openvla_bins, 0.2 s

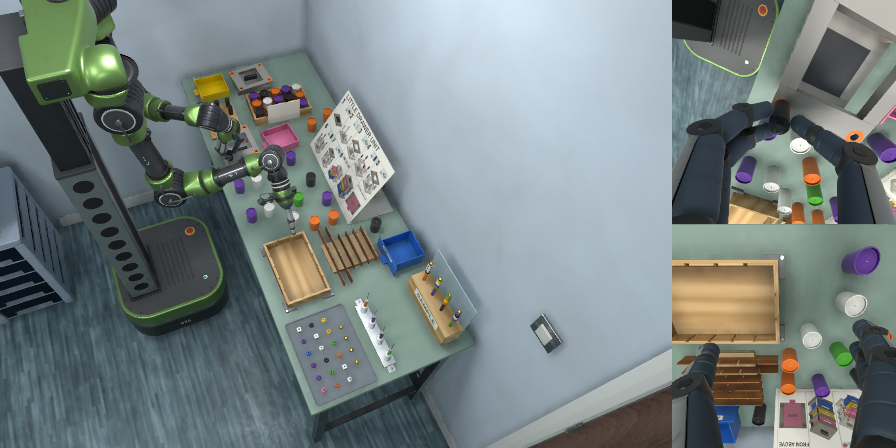R -179 -33 1770, -7 53 85, -48 -76 43, 126, tips 0 -75 146, 12 74 147, -12 74 147. L -396 -270 1946, -10 56 82, 72 -53 45, 15, tips 0 15 144, 12 -19 146, -12 -16 146. Base. Camera 1669, 7 -53 -84

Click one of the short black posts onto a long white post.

128 128 128 128 128 128 255 128 128 128 128 128 128 128 128 128 128 127 126 128 128 128 59 128 133 129 128 125 128 128 124 128 128 128 128
